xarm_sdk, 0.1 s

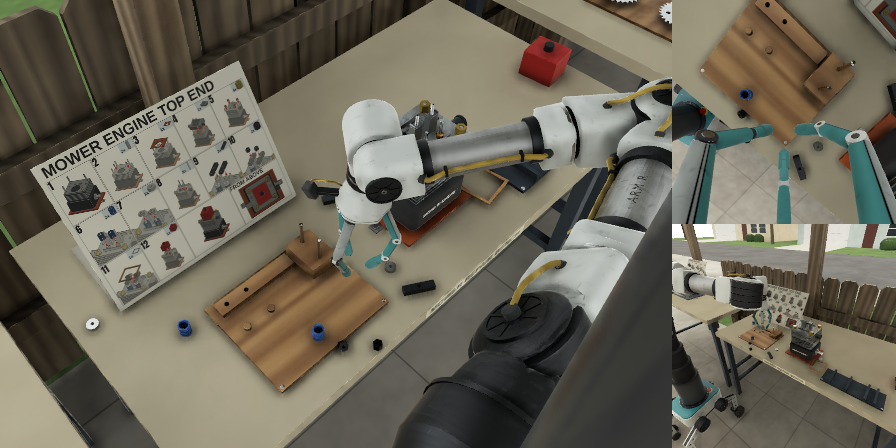R 382 -397 130, 4 5 -100, 9 -99 -5, 34, tips 0 -24 200, 20 11 199, -20 12 200. Base. Camera 8 103 1024, 40 -48 -79, -77 -64 0
arm.set_servo_cartesian([381.7, -397.3, 130.5, -177.4, -2.3, 5.1])
arm.set_gripper_position(166)
arm.move_thumb(0.0, -23.7, 199.8)
arm.move_index(20.2, 11.4, 199.3)
arm.move_middle(-20.3, 11.6, 199.6)
base.move(0.0, 0.0, 0.0)

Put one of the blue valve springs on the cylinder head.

arm.set_servo_cartesian([381.3, -323.9, 92.0, -179.4, -0.6, 16.1])
arm.set_gripper_position(165)
arm.move_thumb(0.0, -23.3, 199.8)
arm.move_index(20.0, 11.2, 199.2)
arm.move_middle(-20.5, 11.6, 199.6)
base.move(0.1, -0.1, 0.0)
